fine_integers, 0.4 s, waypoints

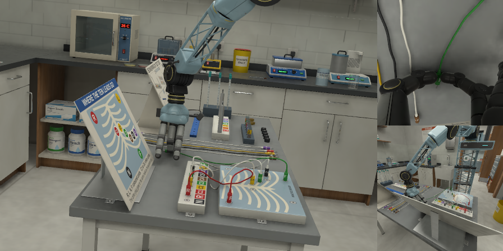R 709 -447 805, 2 11 -99, 22 97 12, 5, tips 0 -18 157, 30 122 159, 0 11 158, -30 121 161. Camera 909 1137 1298, -15 -96 -24, -99 13 9
70915,-44717,80480,3417,31058,1829,498,0,-1764,15672,3034,12166,15932,0,1064,15813,-3034,12051,16079

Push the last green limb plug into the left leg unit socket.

70901,-44729,81517,3416,31057,1846,0,0,-1312,15543,3034,11372,16509,0,552,15655,-3034,11318,16609
